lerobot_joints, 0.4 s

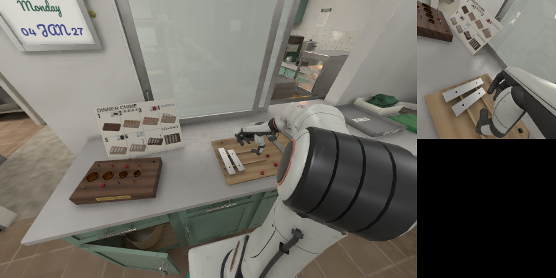R joints 39 0 113 24 71 -110, 506 -179 1052, 4 3 -100, 86 51 5, 29, tips 23 31 155, 23 101 157, 9 62 105, -14 57 93, -31 55 84. Torso joints 486. Base. Camera 24 138 1563, 75 -17 -64, -21 -98 0
{"j1.pos": 39.4, "j2.pos": -0.3, "j3.pos": 113.3, "j4.pos": 24.4, "j5.pos": 71.0, "j6.pos": -110.0, "grip.pos": 21, "thumb_x.pos": 23.3, "thumb_y.pos": 31.4, "thumb_z.pos": 154.9, "index_x.pos": 23.2, "index_y.pos": 101.1, "index_z.pos": 156.8, "middle_x.pos": 9.0, "middle_y.pos": 62.0, "middle_z.pos": 105.1, "ring_x.pos": -13.8, "ring_y.pos": 57.4, "ring_z.pos": 93.3, "little_x.pos": -30.5, "little_y.pos": 55.0, "little_z.pos": 84.1, "t1.pos": 485.7, "forward.pos": 0.0, "left.pos": 0.0, "turn_left.pos": 0.0}

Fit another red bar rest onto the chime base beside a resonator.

{"j1.pos": 48.6, "j2.pos": 15.8, "j3.pos": 96.8, "j4.pos": 14.3, "j5.pos": 89.7, "j6.pos": -133.8, "grip.pos": 21, "thumb_x.pos": 23.3, "thumb_y.pos": 31.5, "thumb_z.pos": 154.9, "index_x.pos": 22.9, "index_y.pos": 101.1, "index_z.pos": 156.7, "middle_x.pos": 8.3, "middle_y.pos": 62.3, "middle_z.pos": 104.8, "ring_x.pos": -13.9, "ring_y.pos": 57.9, "ring_z.pos": 92.6, "little_x.pos": -30.2, "little_y.pos": 54.9, "little_z.pos": 83.4, "t1.pos": 485.7, "forward.pos": 0.0, "left.pos": 0.0, "turn_left.pos": 0.0}
